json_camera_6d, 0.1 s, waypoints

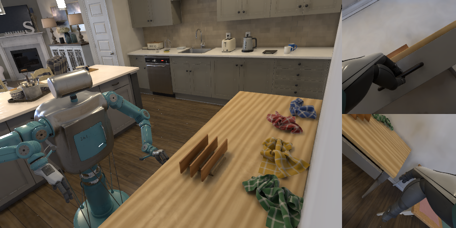R -457 328 908, 11 90 43, 81 17 -56, 96, tips 15 -12 123, 21 106 124, 4 106 125. L -26 313 1329, 55 72 -43, -35 66 66, 0, tips 16 -41 123, 21 -52 125, 5 -47 122. Base. Camera 1616, -11 -90 -43
{"right": {"position": [-0.457, 0.328, 0.908], "rotation": [0.576, -0.406, 0.709, 0.810, 0.169, -0.561], "gripper": 0.096, "thumb": [0.015, -0.012, 0.123], "index": [0.021, 0.106, 0.124], "middle": [0.004, 0.106, 0.125]}, "left": {"position": [-0.026, 0.313, 1.329], "rotation": [-0.760, 0.214, -0.614, -0.350, 0.662, 0.663], "gripper": 0.000, "thumb": [0.016, -0.041, 0.123], "index": [0.021, -0.052, 0.125], "middle": [0.005, -0.047, 0.122]}, "base": [0.000, 0.000, 0.000]}

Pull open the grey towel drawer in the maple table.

{"right": {"position": [-0.457, 0.328, 0.908], "rotation": [0.576, -0.407, 0.709, 0.810, 0.169, -0.561], "gripper": 0.096, "thumb": [0.015, -0.012, 0.123], "index": [0.021, 0.106, 0.124], "middle": [0.004, 0.106, 0.125]}, "left": {"position": [-0.055, 0.305, 1.346], "rotation": [-0.762, 0.215, -0.611, -0.347, 0.660, 0.666], "gripper": 0.000, "thumb": [0.019, -0.064, 0.113], "index": [0.019, -0.035, 0.117], "middle": [0.005, -0.045, 0.121]}, "base": [0.000, 0.001, 0.000]}
